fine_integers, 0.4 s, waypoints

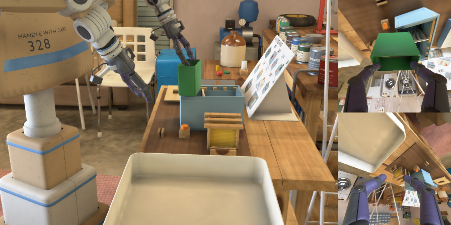R 475 -73 265, 26 48 -84, -88 47 0, 37, tips 0 -27 146, 0 26 146. L 424 293 274, 46 12 -88, -26 96 -1, 67, tips 0 44 145, 0 -40 146. Base. Camera 1049 -942 608, -46 81 -35, 87 49 0
47512,-7269,26486,-13452,22512,3978,3678,0,-2706,14585,0,2633,14643,42408,29348,27425,-3544,26257,820,6691,0,4364,14522,0,-3986,14633,0,0,0

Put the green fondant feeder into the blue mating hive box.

47512,-7269,26486,-13452,22524,3959,3568,0,-2619,14538,0,2609,14650,40043,36746,27025,-6498,25774,1680,12610,0,8143,13731,0,-8995,13349,-6,0,5
